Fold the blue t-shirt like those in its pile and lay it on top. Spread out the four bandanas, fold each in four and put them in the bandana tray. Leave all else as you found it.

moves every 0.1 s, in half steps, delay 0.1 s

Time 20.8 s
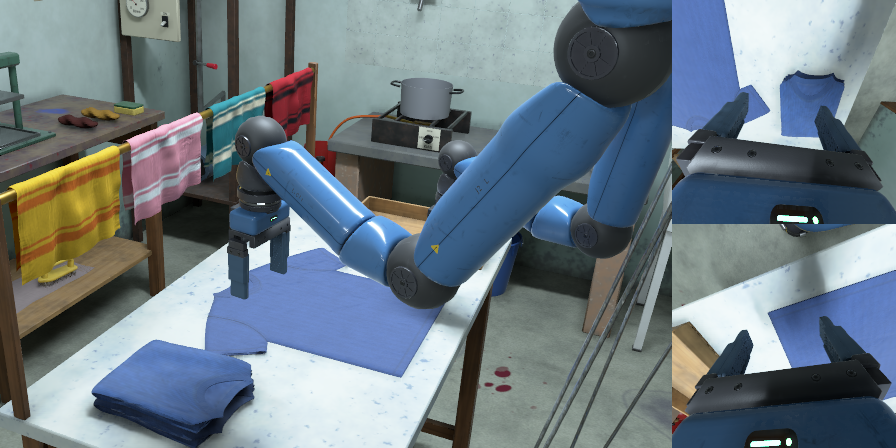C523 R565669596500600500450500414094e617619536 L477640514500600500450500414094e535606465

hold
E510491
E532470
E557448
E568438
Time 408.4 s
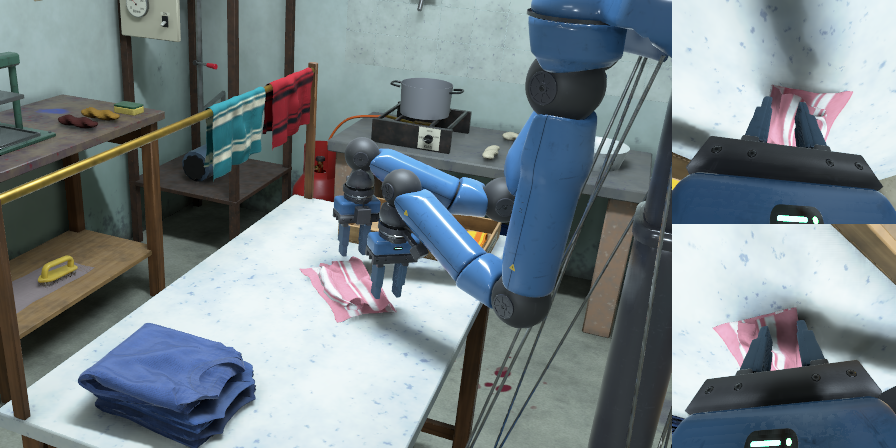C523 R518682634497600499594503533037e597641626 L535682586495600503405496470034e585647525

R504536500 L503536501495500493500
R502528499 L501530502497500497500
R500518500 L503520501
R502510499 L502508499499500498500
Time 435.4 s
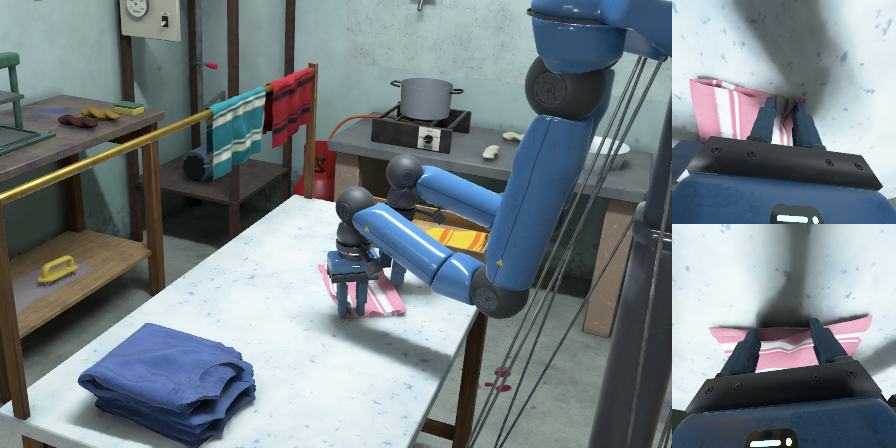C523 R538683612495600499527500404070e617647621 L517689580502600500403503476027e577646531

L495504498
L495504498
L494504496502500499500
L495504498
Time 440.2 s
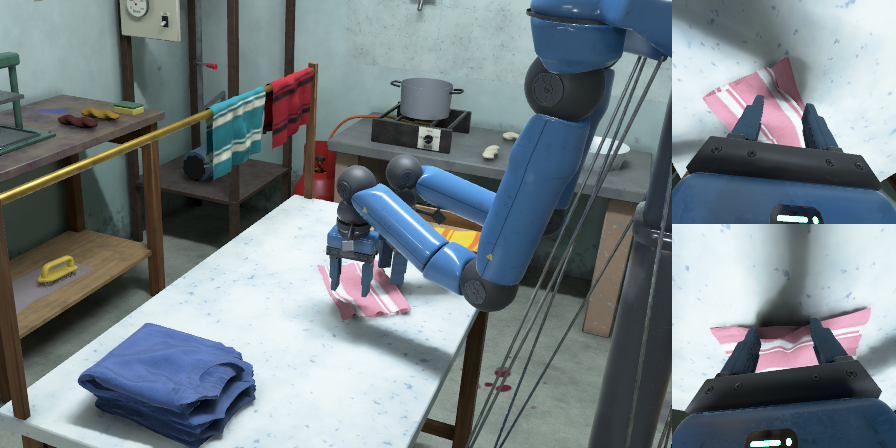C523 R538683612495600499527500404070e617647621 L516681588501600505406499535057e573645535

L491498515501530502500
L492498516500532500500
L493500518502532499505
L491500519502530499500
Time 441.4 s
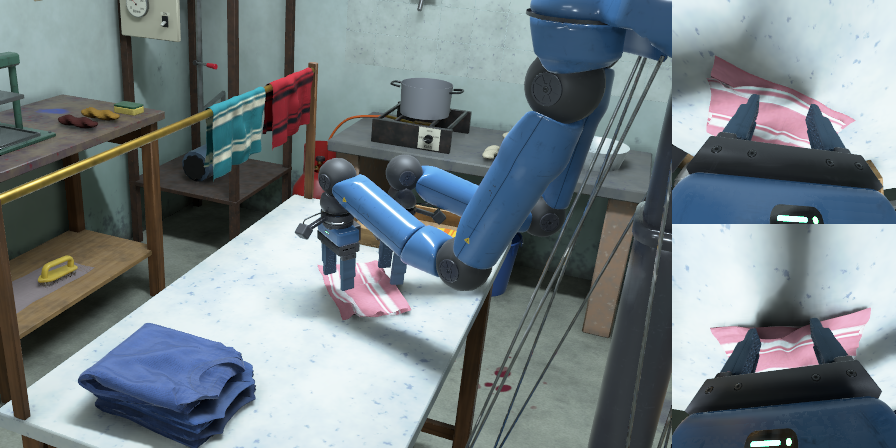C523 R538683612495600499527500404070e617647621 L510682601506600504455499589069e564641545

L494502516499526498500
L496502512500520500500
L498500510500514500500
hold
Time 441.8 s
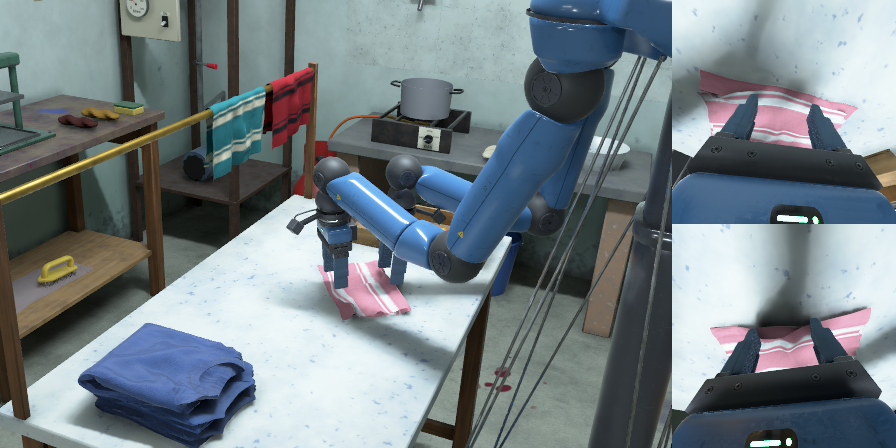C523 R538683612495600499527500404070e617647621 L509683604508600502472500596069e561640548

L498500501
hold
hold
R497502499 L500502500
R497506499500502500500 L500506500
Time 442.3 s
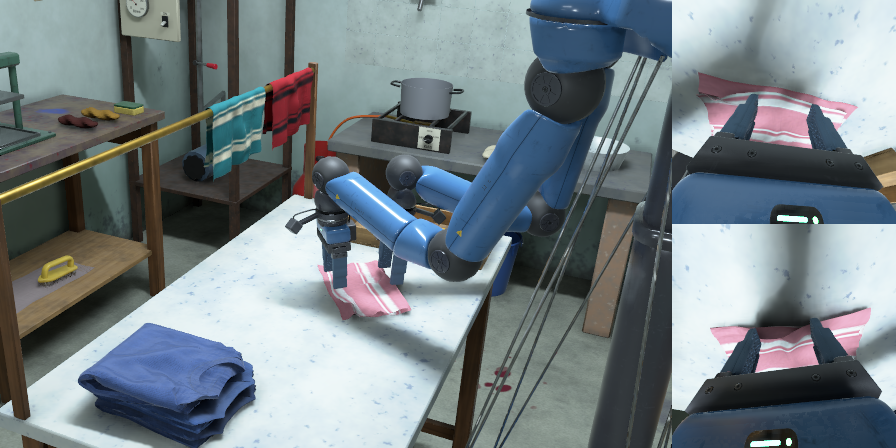C523 R538683612495600499527500404070e617647621 L508683604508600502473500596069e560639549

R496510500499504498500 L500510500501500497500
R495514498499504498500 L499514498
R492516497502504499500 L499516498501500497500
R492518497502506499500 L499518498
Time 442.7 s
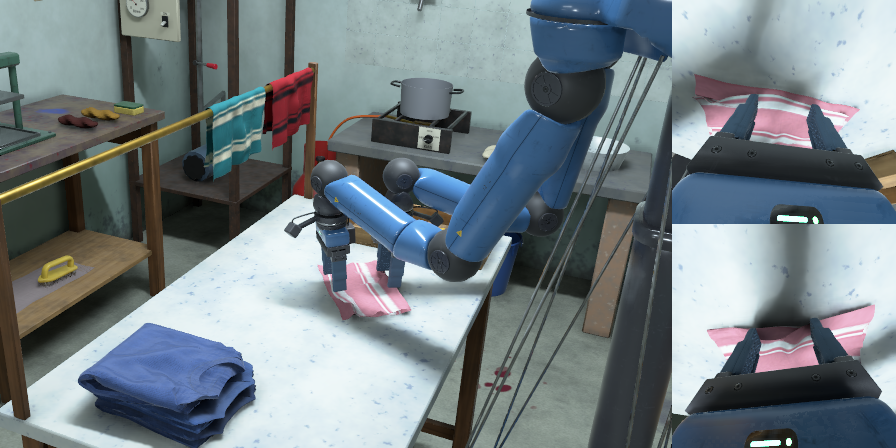C523 R537685612496600498525500403070e616647621 L508685604509600503473500596069e560639548

R490516498 L499518498501500497500
R493514499500504500500 L499516498
R495510498500504500500 L498510501
R497508499 L500506500
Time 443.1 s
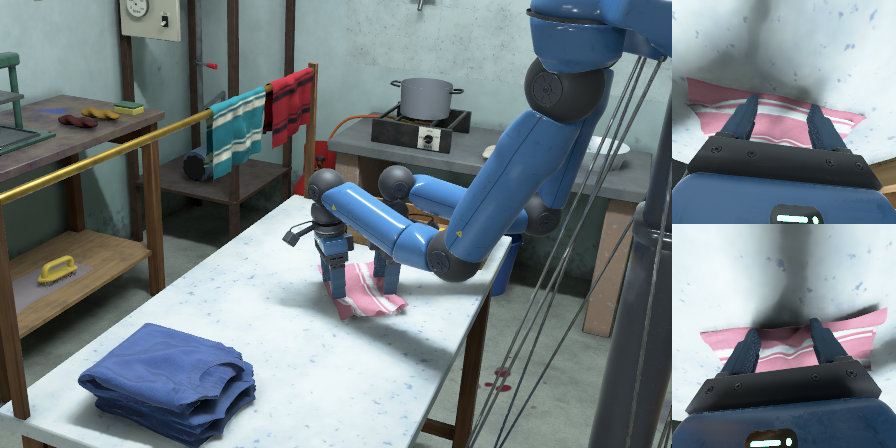C523 R535689611496600499521500402070e615646620 L508689604511599503473500596069e560639548

R497506499
L500506500
hold
hold
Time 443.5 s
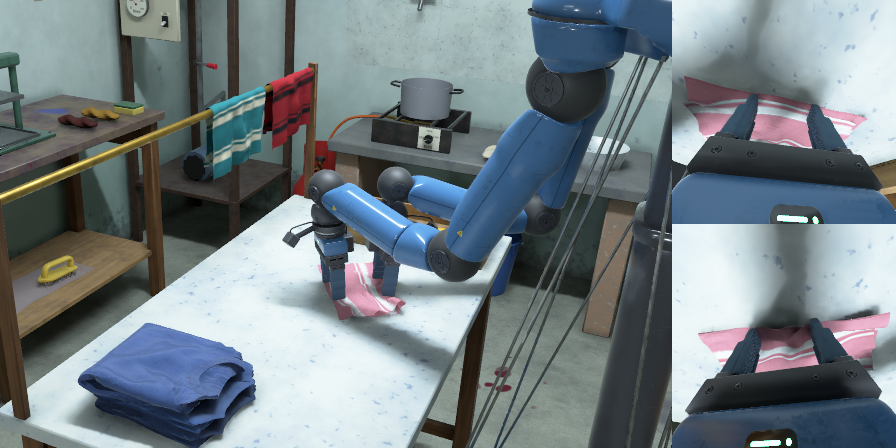C523 R535689611496600499521500402070e615646620 L508689604511599503473500596069e560639548

hold
R501506502500500500495 L500506500501500497495
hold
hold
L500506500500500500500
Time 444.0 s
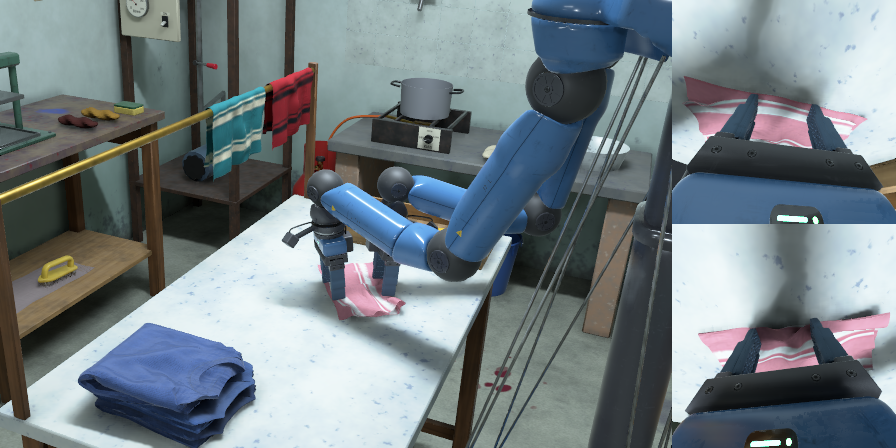C523 R535689611496600499521500402067e615646620 L508689604512599503473500596069e559639548

hold
hold
R500506500501500497495 L500506500500500500496
hold
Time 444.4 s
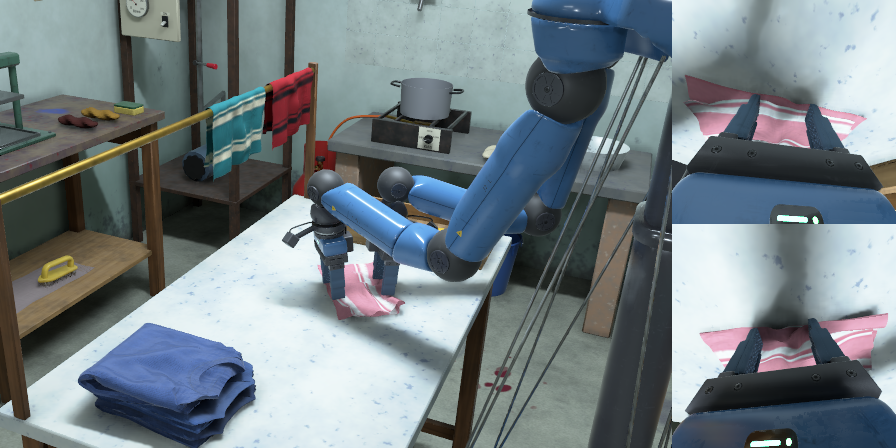C523 R535689611496600499521500402061e615646620 L508689604511599503473500596061e559639548

hold
R501506502500500500496 L500506500500500500496
hold
hold
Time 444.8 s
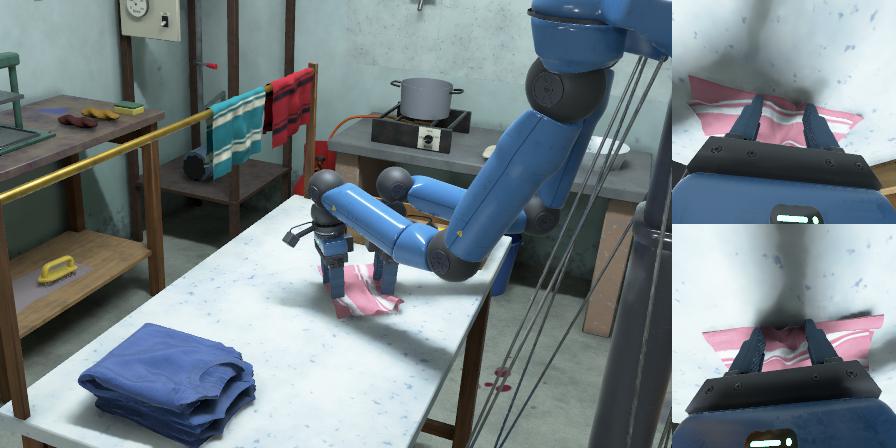C523 R534689611496600499521500402057e614646620 L508689604511599503473500596057e560639548

R501506502500500500496 L500506500501500497495
hold
hold
R501506502502500499495 L500506500500500500496
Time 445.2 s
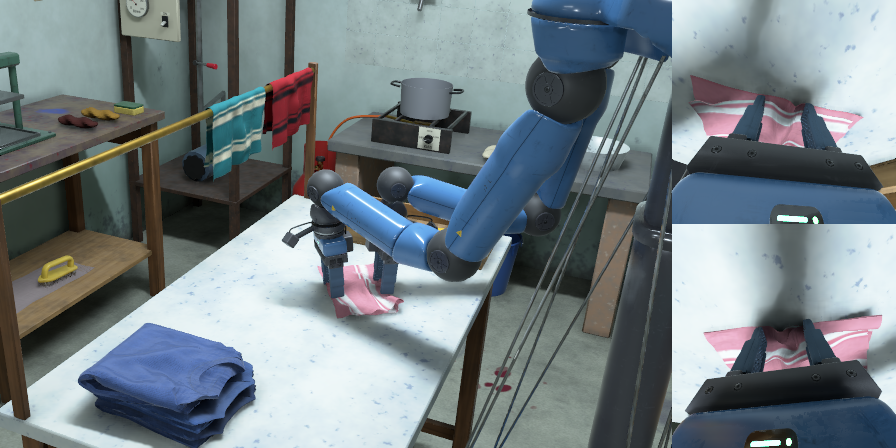C523 R534689611496600499521500402053e614646620 L508689604512599503473500596052e559639548

hold
hold
R501506502499500498496 L500506500500500500495
hold
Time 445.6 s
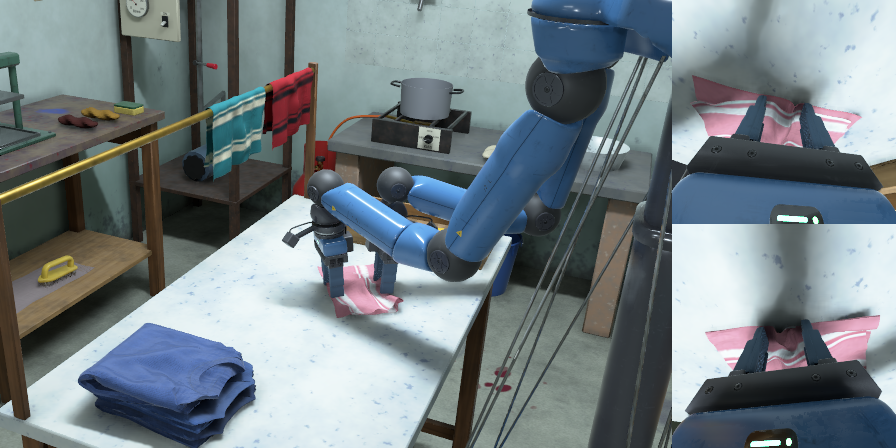C523 R534689611496600499521500402044e614646620 L508689604511599503473500596044e559639548

hold
R501506502500500500495 L500506500502500499496
hold
hold
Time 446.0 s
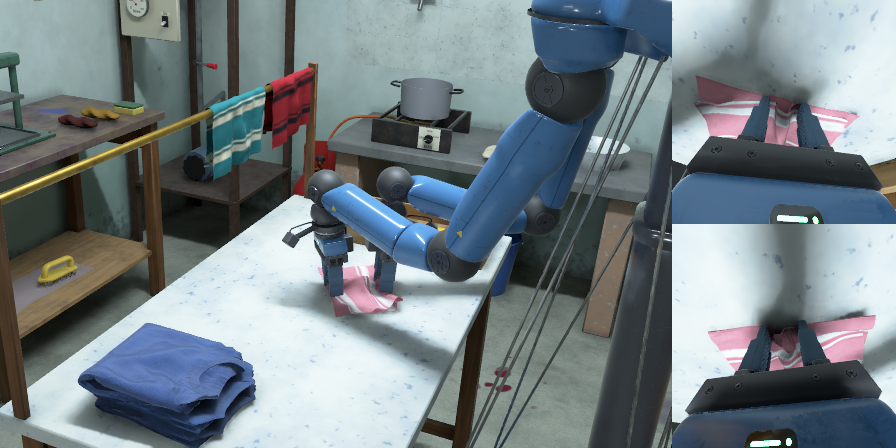C523 R534689611496600499521500402040e614646620 L508689604511599504473500596040e559639548

R501506502502500499496 L500506500499500498496
hold
hold
hold
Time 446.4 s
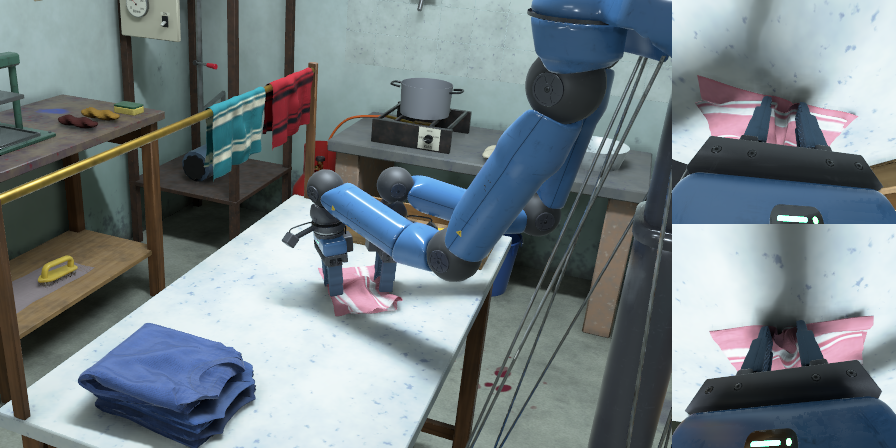C523 R534689611496600499521500402036e614646620 L508689604512599503473500596036e559639548

hold
hold
hold
R501506502499500498495 L500506500500500500495
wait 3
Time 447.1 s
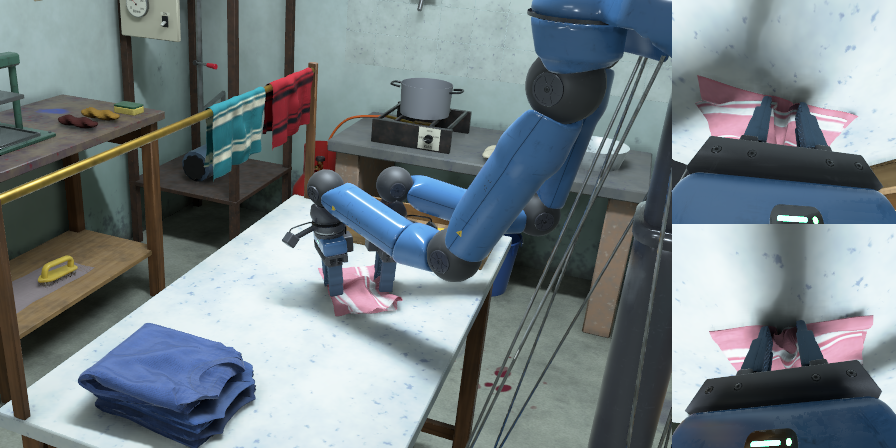C523 R534689611496600499520500402036e614646620 L508689604511599503473500596036e559639548

hold
hold
R503506501502500499495 L500506500500502500495
hold
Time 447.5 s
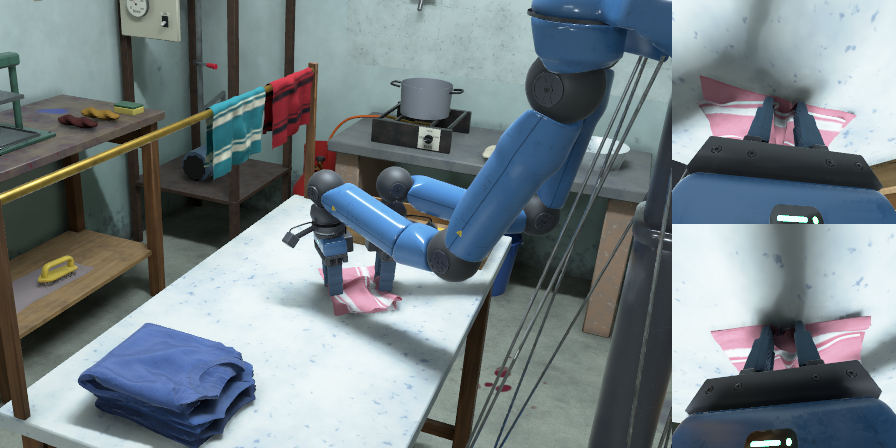C523 R534689611496600499520500402027e614646620 L508689604511599503473500596026e559639548

hold
hold
R503506501499500498495 L500506500500500500495
hold
hold
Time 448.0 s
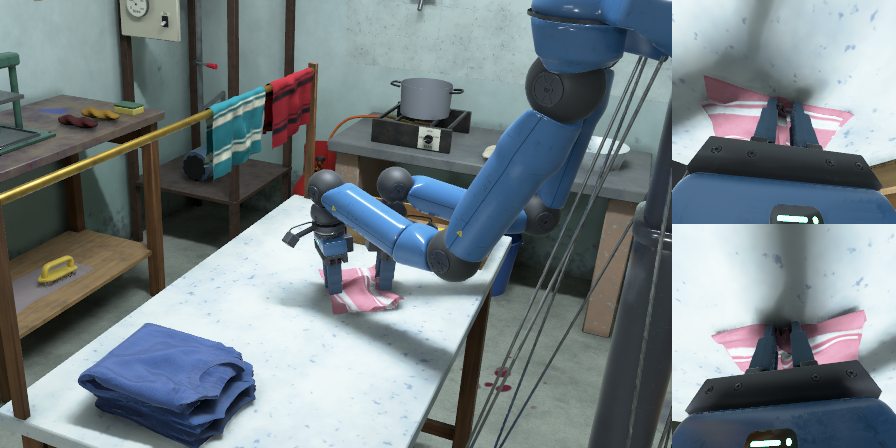C523 R534689611496600499520500402022e614646620 L508689604511599503473500596022e559639548

hold
R503506501500500500495 L500506500501500497495
hold
L500506500500500500500
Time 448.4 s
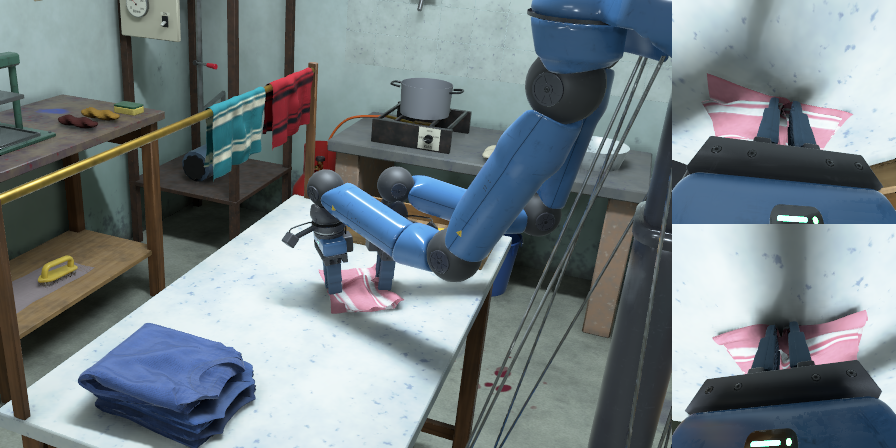C523 R534689611495600499520500402018e615646620 L508689604512599503473500596017e559639548

hold
R501506502501500497495 L500506500500500500496
hold
R502508499
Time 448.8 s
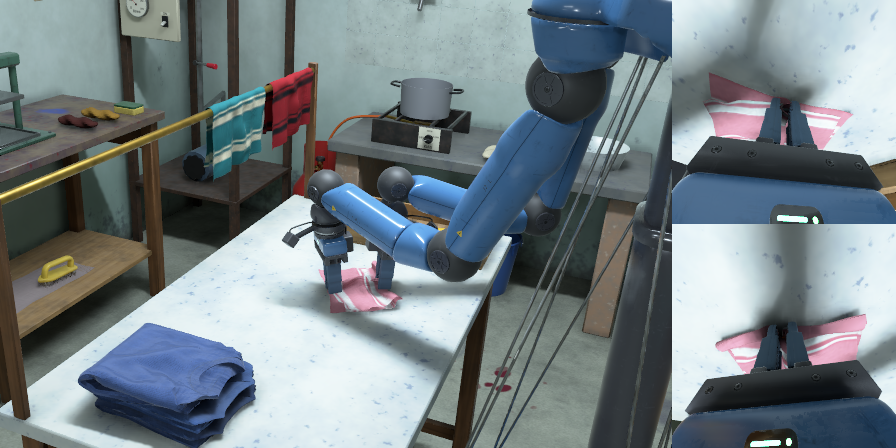C523 R534689611496600500520501402014e615646620 L508689604511599503473500596014e559639548

hold
R503508501499500498495 L500506500500500500495
hold
hold
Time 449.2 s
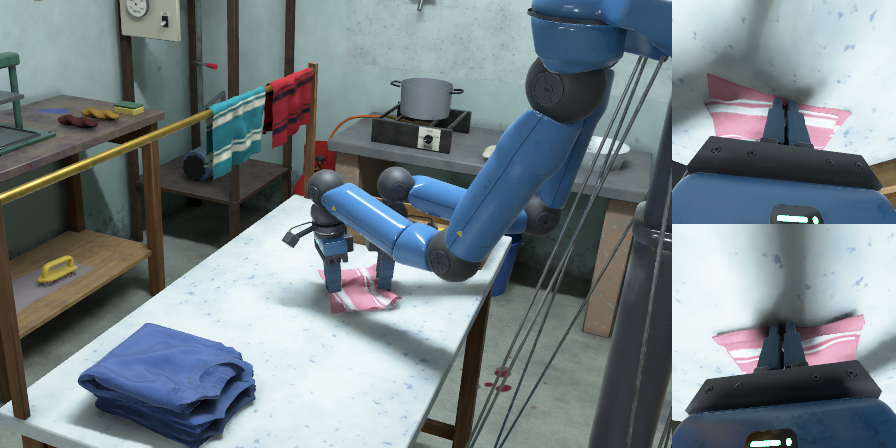C523 R534689611496600499520500402009e615646620 L508689604511599503473500596008e559639548

hold
R501506502499498498497 L500506500499500498497
R501506502499498498504
L499506498500500500504
hold
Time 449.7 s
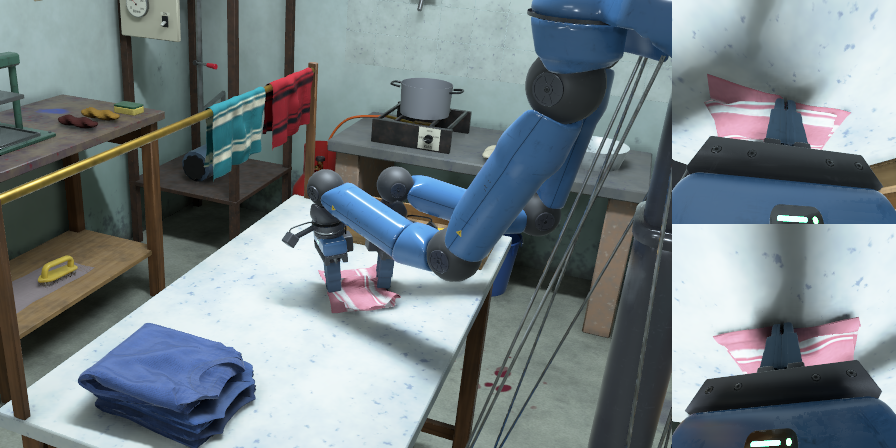C523 R534689611496600499521500402003e614646620 L508689604512599503473500596003e559639548

R503506501502502499490 L499506498500500500495
hold
hold
hold
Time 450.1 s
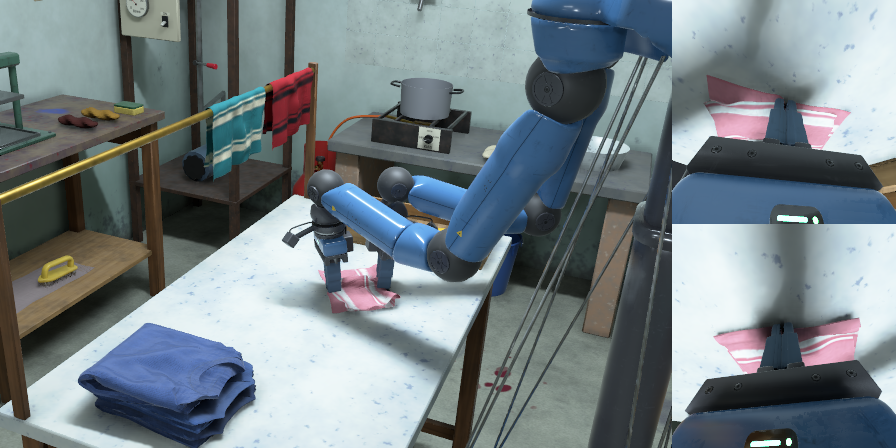C523 R534689611496600499520500402004e615646620 L508689604511599504473500596004e559639548

hold
hold
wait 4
R501498502499498498500 L499498498498500501500
R500490500499496498500 L499488498497502503500
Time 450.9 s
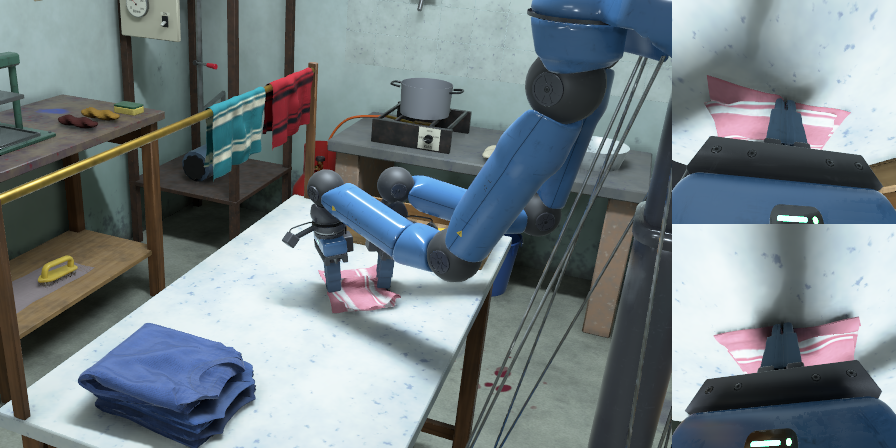C523 R534689611496600499520500402003e615646620 L508689604511599503473500596003e559639548

R499476498499494498500 L497476499497504508500
R498464496500494500500 L499464498496504510500
R495456493501496502500 L498456496498502512500
R492452492502498504500 L495454493501500513500
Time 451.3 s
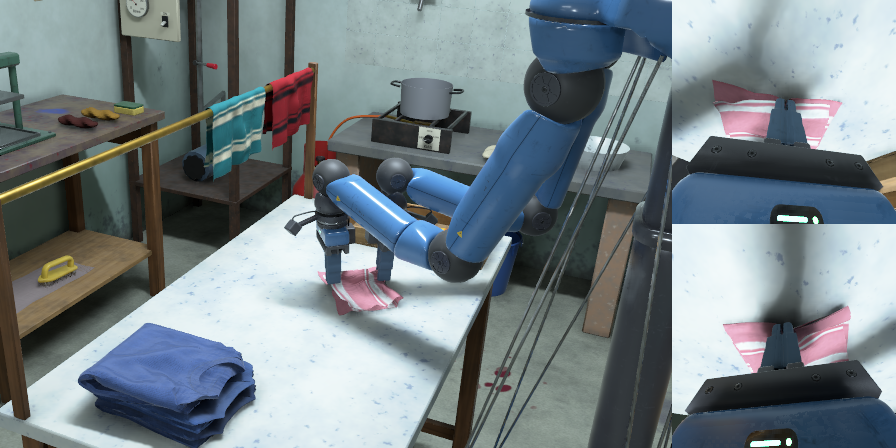C523 R534683610496600499524500403003e613646620 L507683604505600501475500597003e560639548

R489450489501500508500 L490452491504500514500
R486452486502500514500 L486450486507500512500
R484454483503500516500 L482454484509500511500
R481458482504502516500 L481458482509502511500
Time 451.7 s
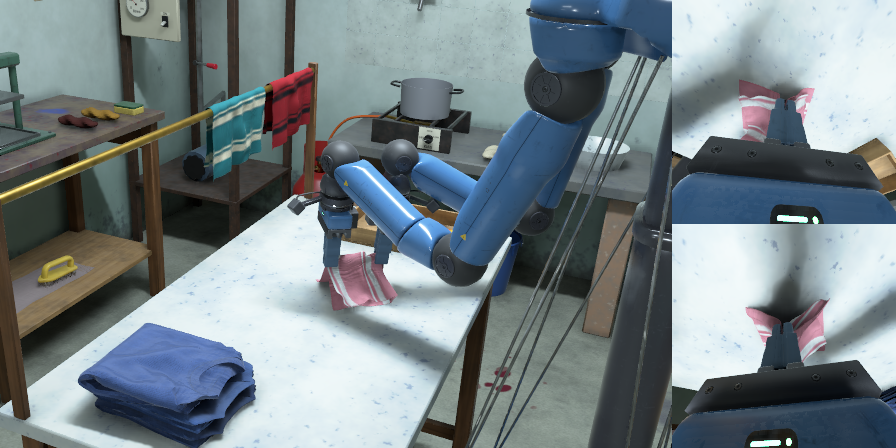C523 R531672608488599500524503403003e611646619 L505672601495600505476494597003e562640547

R478466479503502512500 L480466478508502508500
R477472477 L477474477507502506500
R474478474499502503500 L473478477506502504500
R470480469499504503500 L470480476504504505500
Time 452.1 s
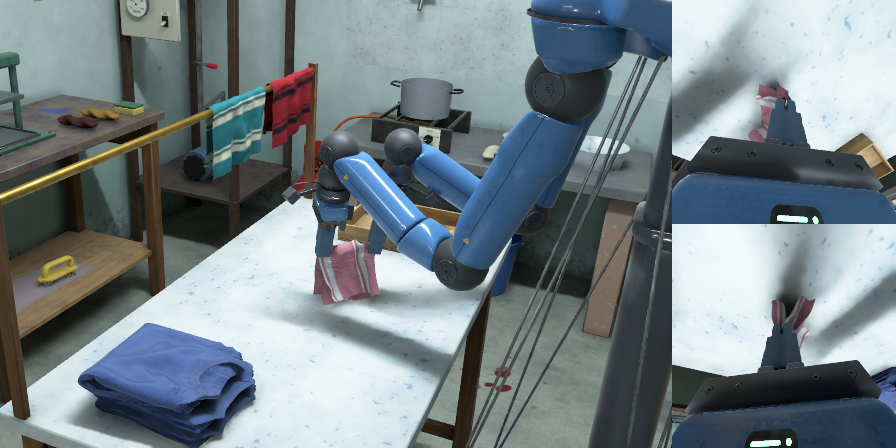C523 R526665603481598502523506403003e608645617 L500665597489599511478487597003e562641544

R468482466499506503500 L467480473504506505500
R467484464498508501500 L466484471504508505500
R470488465498508501500 L467490473503508503500
R472492469498506501500 L469492474503508501500
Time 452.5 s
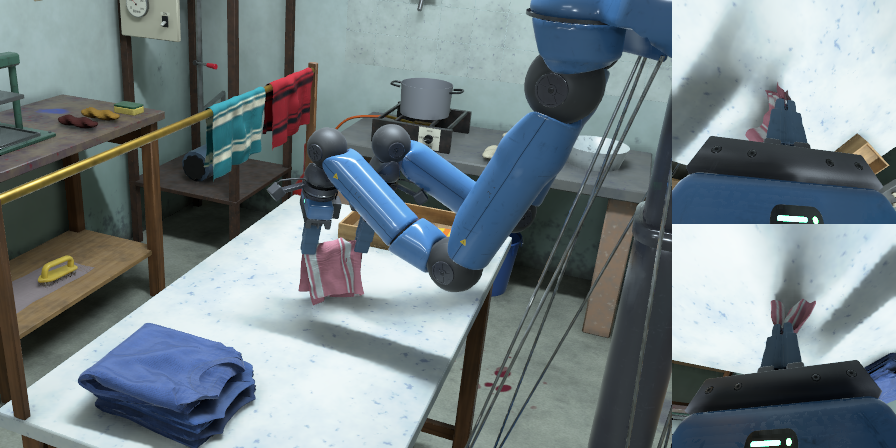C523 R519661595480598502518505402003e600642614 L493661590487598515483483597003e559641542

R477496477498504501500 L476496480503506501500
R484498483498504501500 L484498487501504502500
R492498490 L493500494
hold
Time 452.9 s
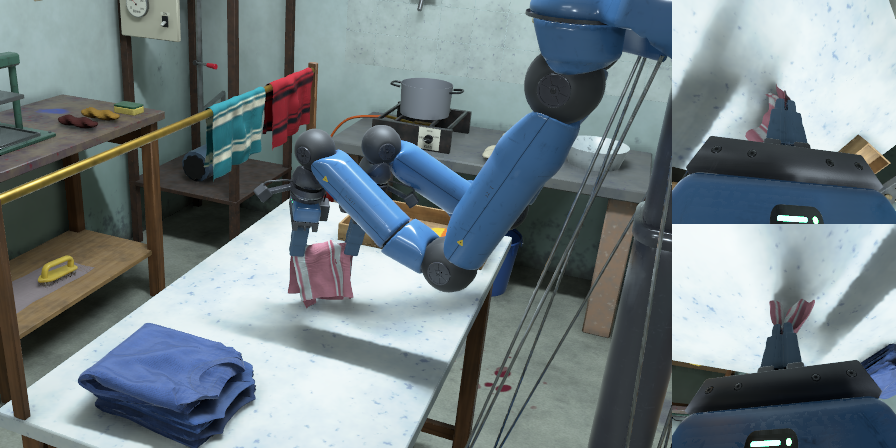C523 R514660590480598501514504401003e594640611 L488660586487598517487482597003e557640541

L500498500
L500498500
hold
hold
hold
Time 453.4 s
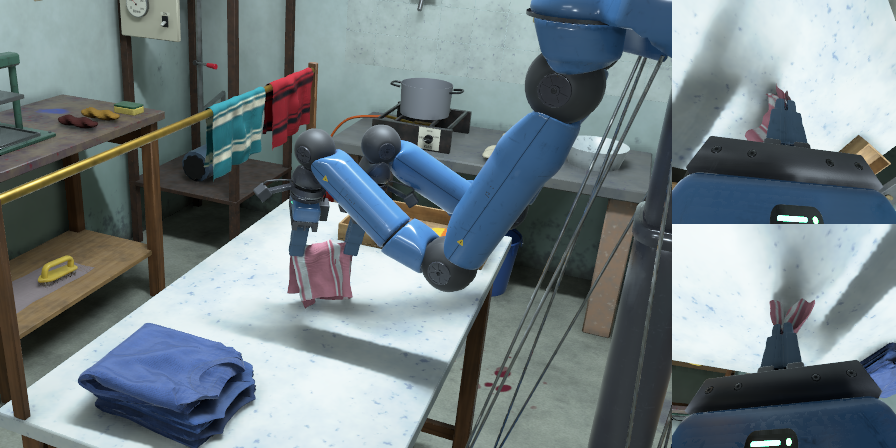C523 R514660590480598501514504401003e594640611 L488660586487598516487482597003e556640541

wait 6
B500500497
B501498487
B501495473
B501493459
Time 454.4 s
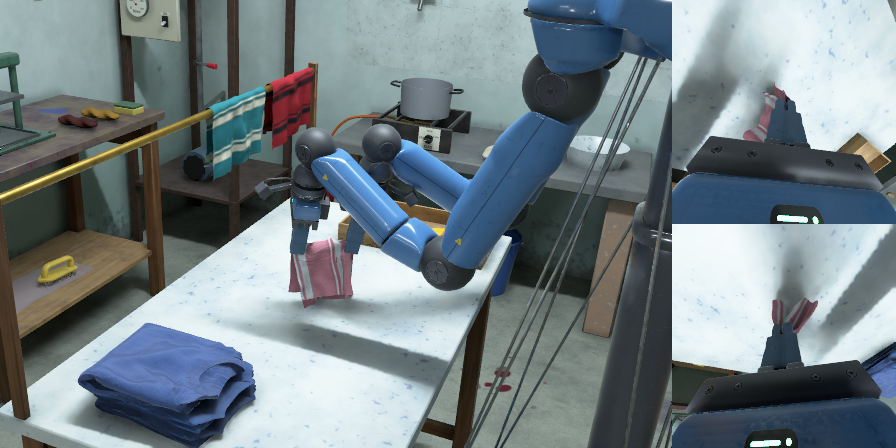C523 R515660594480598502511505401003e595640612 L488660591487598517490481598003e556640542

B502491448
B502490439
B502489433
R502500499 B502489430
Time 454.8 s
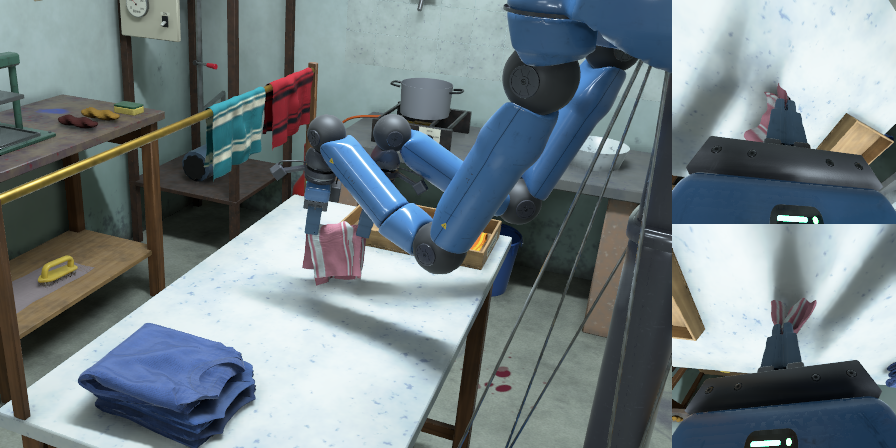C523 R523660617480598505494504400003e604640620 L496660618490598519507482598003e554640557

B502489432
B502490438
B502491446
B502493457
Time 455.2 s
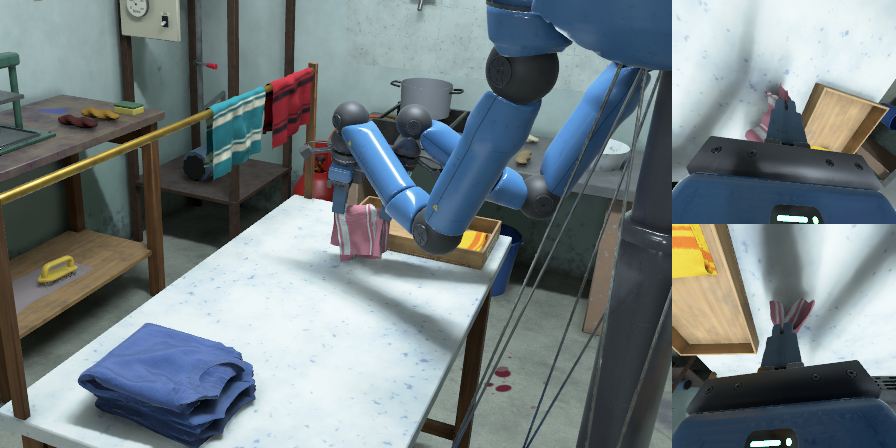C523 R537660641482598509474504403003e617640628 L511660648494598520526482595003e556640577

B501495471
B500498486
hold
hold
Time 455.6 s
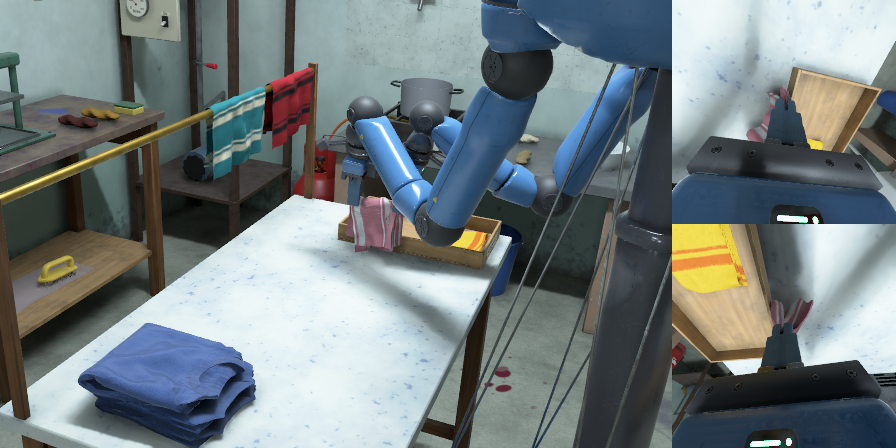C523 R543661650482598510467504406003e623640631 L518660658496598520533482593003e558640586

hold
hold
hold
hold
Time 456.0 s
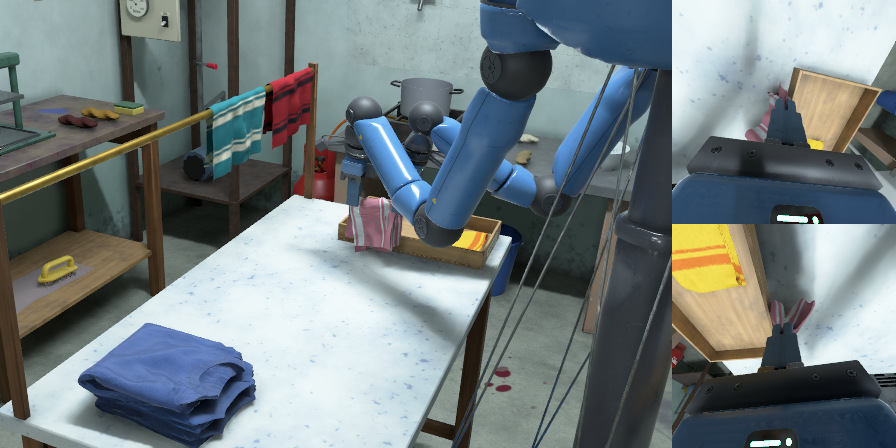C523 R543660649483598510467504406003e623640631 L517660658496598521533482593003e558640586

hold
hold
hold
hold
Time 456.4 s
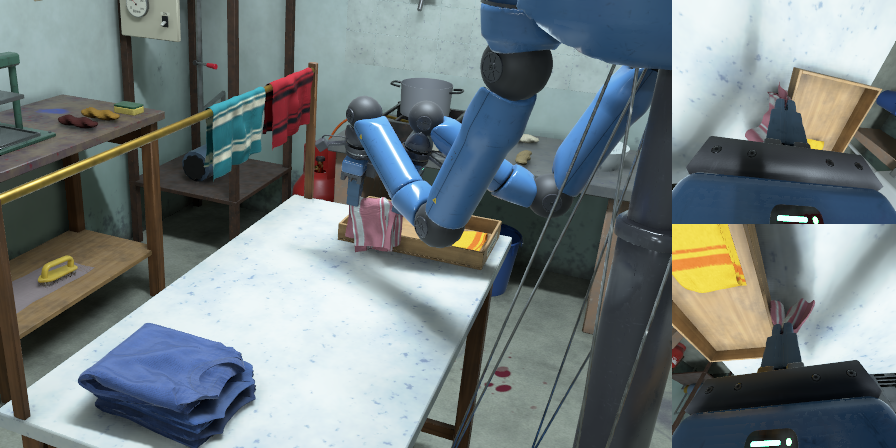C523 R543660649482598510467504406003e623640631 L518660658496598521533482593003e558640586

hold
hold
hold
hold
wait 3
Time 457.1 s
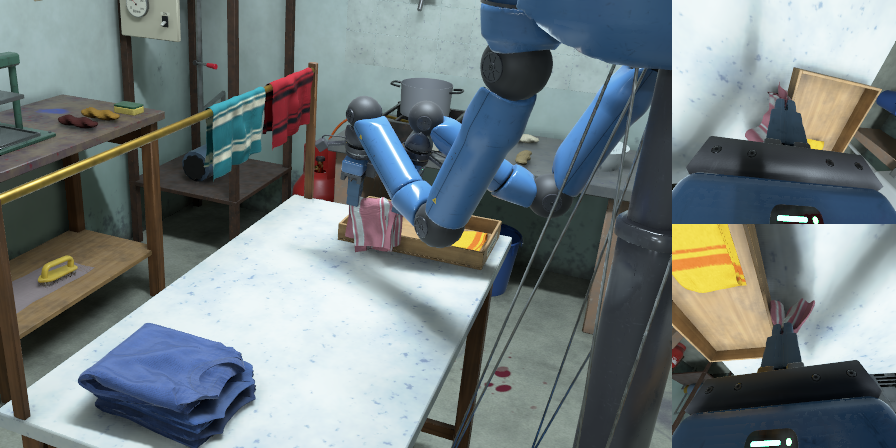C523 R543660649482598510467504406003e623640631 L518660658496598521533482593003e558640586

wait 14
R502500504 L502500507
R504500511500502500500 L504500514497502500500
R507500519497504500500 L506500521496504502500
R511500525497504500500 L508502528494504500500
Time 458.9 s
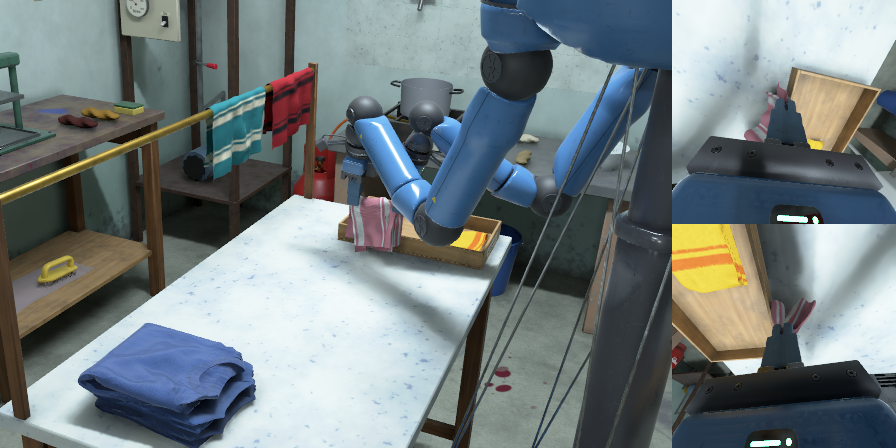C523 R543661650483598511467504406003e624640631 L518660659496598520533483593003e557639587

R511502530497504500500 L510502535493504499500
R511504533497504500500 L513504537491504498500
R513504534497504500500 L515504538490504499500
R514506533497504500500 L515506538488504498500
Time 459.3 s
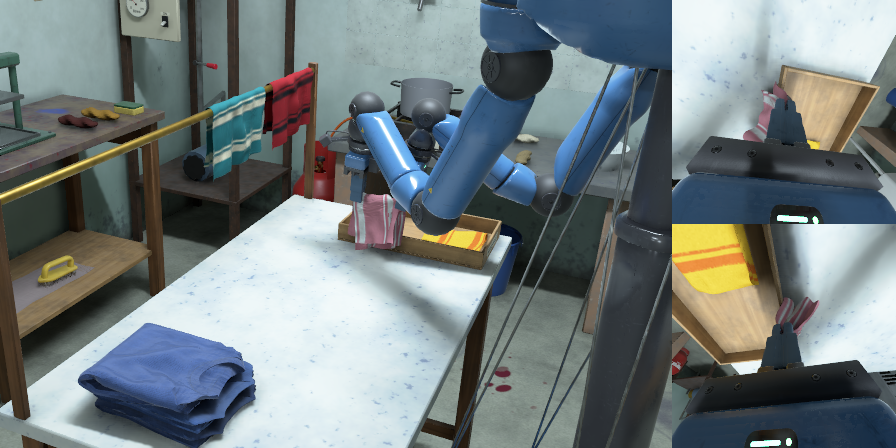C523 R546661657483598509464502407003e625640634 L520661667497599514536488592003e556636594

R516508534497502497500 L516508537485502496500
R514508536497502497500 L514508536487502494500
R514510536497502497500 L514510536490502494500
R514514536497500495500 L514512536493502496500
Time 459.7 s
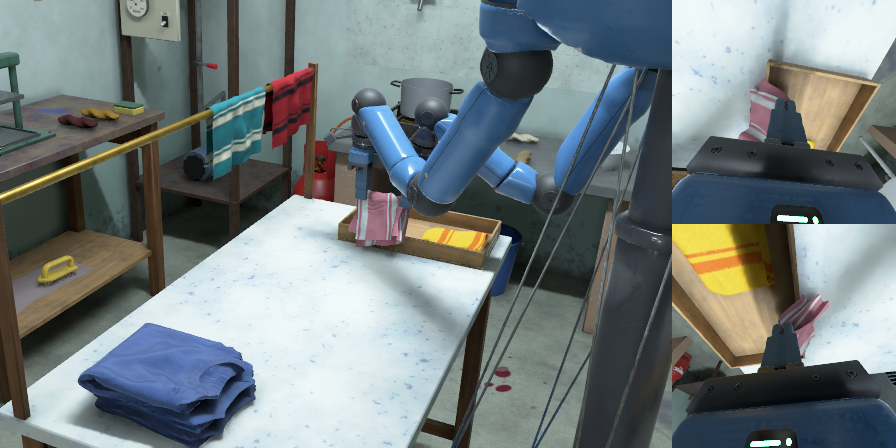C523 R549663666484599506462499408003e626640637 L524663676501600503538497592003e554629606

R514516536498500493500 L514514536497500497500
R514516533498500493500 L516516534500500497500
R516518531496502492500 L514518533500500497500
R516522531496502492500 L514522530
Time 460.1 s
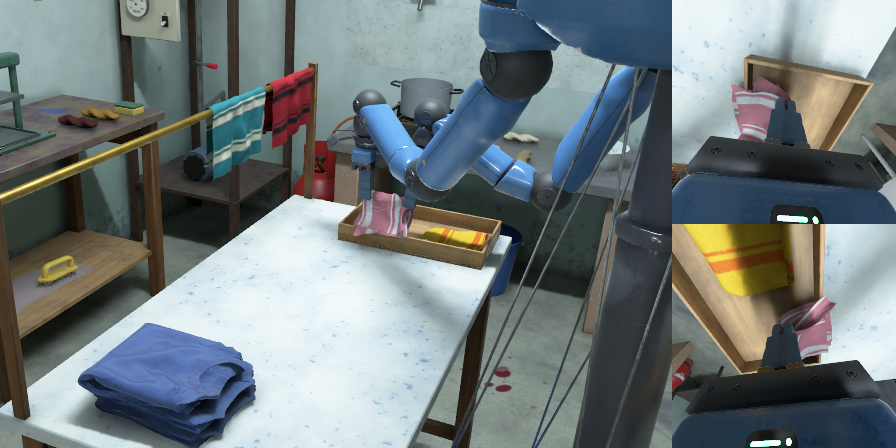C523 R552667672488599504462499407003e626640640 L527666683503600500538499592003e554625611

R512524529495500496500 L512524529497500500500
R511526527493500499500 L511526527
R509528526491500498500 L512528526496500502500
R511530525490498499500 L511530525495500503500
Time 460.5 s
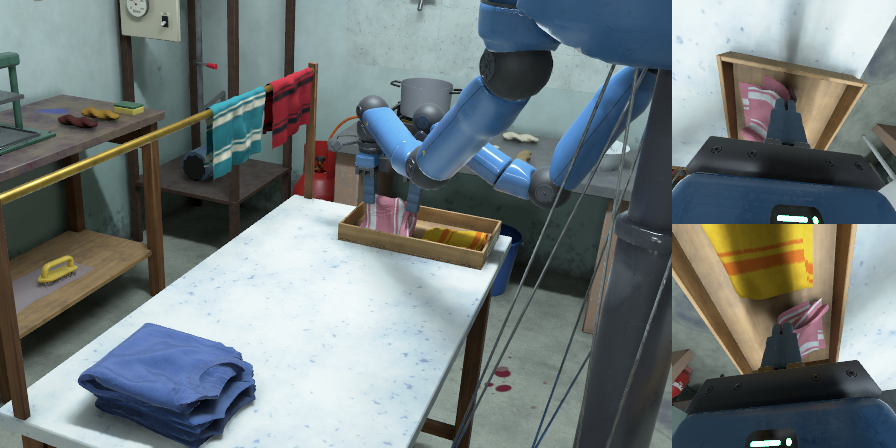C523 R555673680493600498462496408003e626639644 L530673690504600498538501592003e555619618

R511532525492500501500 L509530523
R511532525494500500500 L511530525497502503500
R509526521496500502500 L509528521
R507524516 L507524516499500504500
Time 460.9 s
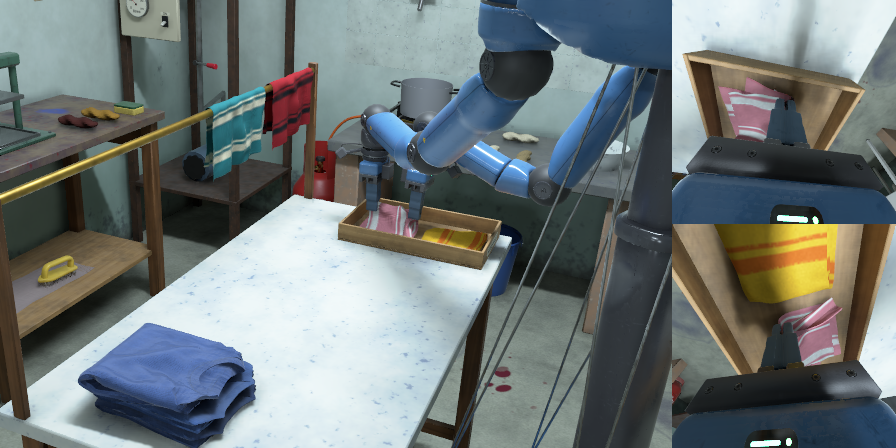C523 R557679685493599493462491408003e627639646 L532679695502600494539504592003e555614623

R507520511498500499500 L505518512
R504512508 L504510508500500503500
L502504504502500501500
hold
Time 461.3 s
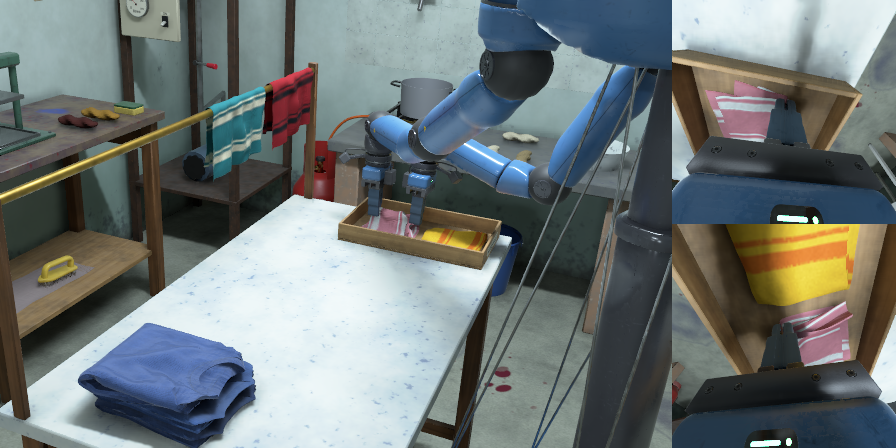C523 R559684688493599491463489408003e627639647 L533684698499600494538506592003e556609627

R501500498
R501500498499500502500
hold
L500500500
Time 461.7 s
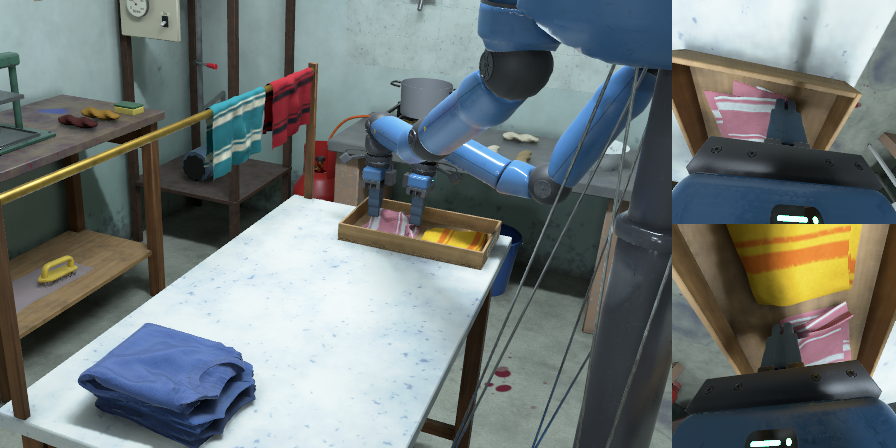C523 R559684688492599491463489408003e628639647 L533684698499600494538505592003e556609626

hold
hold
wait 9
R500500500499500502513 L500500500500500500513
R500500500500500503519 L500500500500500500519
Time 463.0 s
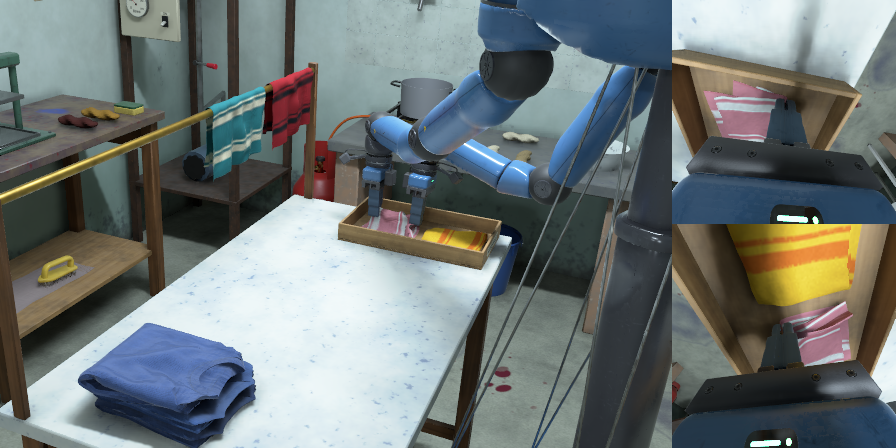C523 R559684688492599491463489408003e628639647 L533684698499600494538505592003e556609627

R502500504503500503500 L502498504501500498500
R504498508506500500500 L505498507504500498500
R505500512508502496500 L505500509507500498500
R507500514509502495500 L507502514508500496500
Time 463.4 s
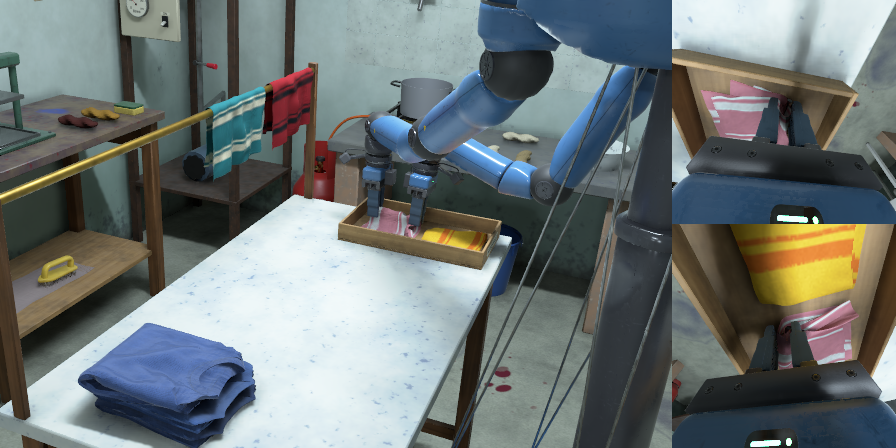C523 R559684689491599493463490408022e628639647 L533684699500600496538504592022e556609627

R507502516509500495500 L507502519509500495500
R509502521512500495500 L509502523512500495500
R509500523511500496500 L508500522511500496500
R509498521508500496500 L509498518508500496500
